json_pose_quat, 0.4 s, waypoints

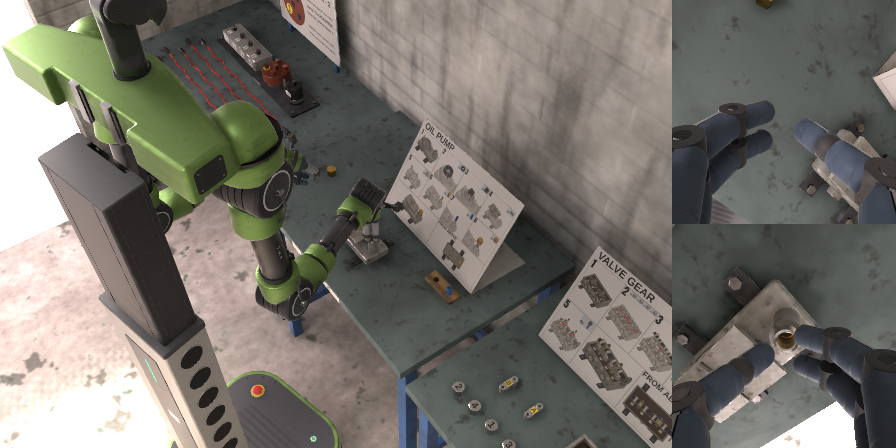R 503 -120 959, 2 0 -100, -79 -62 -2, 13, tips 0 -15 145, 12 16 147, -12 14 147. L 524 144 988, 46 -8 -88, 41 -87 29, 14, tips 0 16 145, 12 -15 147, -12 -15 147. Base. Camera -474 -1051 2517, 45 49 -75, 68 -73 -8
{"right": {"position": [0.503, -0.120, 0.959], "rotation": [0.006, -0.899, 0.437, -0.010], "gripper": 0.013, "thumb": [0.000, -0.015, 0.145], "index": [0.012, 0.016, 0.147], "middle": [-0.012, 0.014, 0.147]}, "left": {"position": [0.524, 0.144, 0.988], "rotation": [0.099, 0.940, 0.239, 0.222], "gripper": 0.014, "thumb": [0.000, 0.016, 0.145], "index": [0.012, -0.015, 0.147], "middle": [-0.012, -0.015, 0.147]}, "base": [0.000, 0.000, 0.000]}

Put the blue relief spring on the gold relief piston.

{"right": {"position": [0.499, -0.262, 0.983], "rotation": [0.039, -0.881, 0.435, -0.181], "gripper": 0.017, "thumb": [0.000, -0.018, 0.145], "index": [0.012, 0.018, 0.147], "middle": [-0.012, 0.017, 0.147]}, "left": {"thumb": [0.000, 0.017, 0.146], "index": [0.012, -0.016, 0.147], "middle": [-0.012, -0.016, 0.147]}}
